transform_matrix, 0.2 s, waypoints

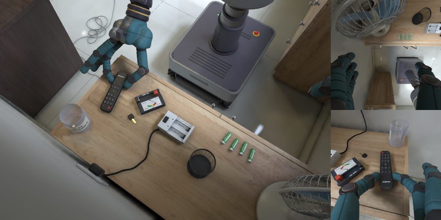R 820 -145 25, 76 14 -63, 19 -98 2, 40, tips 0 -34 231, 37 133 229, 0 34 234, -37 133 229. L 701 531 357, 0 0 -100, 0 -100 0, 202, tips 0 120 232, 37 -117 234, 0 -117 234, -37 -117 234. Camera 1111 261 850, -32 -21 -92, -56 83 0
right matrix: 0.621 0.191 0.760 0.820 0.133 -0.982 0.137 -0.145 0.773 0.016 -0.635 0.025; gripper: 0.040; thumb: 0.000 -0.034 0.231; index: 0.037 0.133 0.229; middle: 0.000 0.034 0.234; ring: -0.037 0.133 0.229
left matrix: 1.000 0.000 -0.001 0.701 0.000 -1.000 -0.002 0.531 -0.001 0.002 -1.000 0.357; gripper: 0.202; thumb: 0.000 0.120 0.232; index: 0.037 -0.117 0.234; middle: 0.000 -0.117 0.234; ring: -0.037 -0.117 0.234

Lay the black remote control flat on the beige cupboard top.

right matrix: 0.629 0.190 0.754 0.819 0.141 -0.981 0.131 -0.145 0.765 0.024 -0.644 0.022; gripper: 0.025; thumb: 0.000 -0.030 0.230; middle: 0.000 0.028 0.232
left matrix: 1.000 0.000 0.000 0.702 0.000 -1.000 -0.001 0.531 0.000 0.001 -1.000 0.357
